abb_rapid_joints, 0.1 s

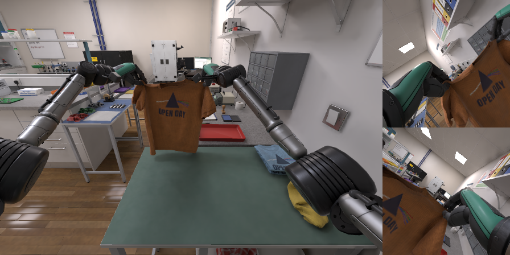R joints 77 7 -36 53 22 -38 17, 787 -57 1304, 68 16 -71, 69 18 70, 0, tips 15 47 121, 21 58 126, 4 55 124, -12 51 122, -28 53 109. L joints 83 21 -31 36 85 -43 -45, 785 213 1307, 61 -36 -71, -61 36 -70, 0, tips 15 -49 121, 21 -59 127, 4 -54 125, -13 -48 122, -27 -50 109. Torso joints 362. Base. Head 0 26. Camera 105 1 1449, 89 0 -47, 0 -100 0
T_ROB_R: MoveAbsJ [77.3,6.9,-36.0,53.0,22.0,-38.1,17.5], vmax, fine, tool0;
T_ROB_R: g_MoveTo 0.0;
T_ROB_R: Set_thumb [15.1,46.6,120.5];
T_ROB_R: Set_index [20.6,58.5,125.8];
T_ROB_R: Set_middle [3.8,54.8,124.4];
T_ROB_R: Set_ring [-12.4,50.9,122.0];
T_ROB_R: Set_little [-27.6,52.8,109.4];
T_ROB_L: MoveAbsJ [83.5,21.1,-31.3,35.8,85.5,-42.8,-44.7], vmax, fine, tool0;
T_ROB_L: g_MoveTo 0.0;
T_ROB_L: Set_thumb [14.8,-49.2,121.0];
T_ROB_L: Set_index [21.4,-58.7,127.3];
T_ROB_L: Set_middle [3.9,-53.9,124.9];
T_ROB_L: Set_ring [-12.7,-48.2,121.9];
T_ROB_L: Set_little [-27.3,-49.9,108.9];
Set_torso [362.2];
Set_base [0.0,0.0,0.0];
Set_head [0.0,26.1];

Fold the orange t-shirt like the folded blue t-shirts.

T_ROB_R: MoveAbsJ [76.3,8.9,-35.5,54.6,23.7,-38.0,16.1], vmax, fine, tool0;
T_ROB_R: Set_thumb [18.7,64.8,111.3];
T_ROB_R: Set_index [19.7,39.6,117.8];
T_ROB_R: Set_middle [4.3,48.0,121.2];
T_ROB_R: Set_little [-27.6,53.3,109.4];
T_ROB_L: MoveAbsJ [82.1,20.9,-32.3,38.8,83.6,-41.3,-41.5], vmax, fine, tool0;
T_ROB_L: Set_thumb [19.2,-68.4,109.8];
T_ROB_L: Set_index [19.7,-35.2,117.8];
T_ROB_L: Set_middle [4.7,-46.3,121.1];
T_ROB_L: Set_little [-27.2,-50.8,108.9];
Set_head [-0.1,26.3];
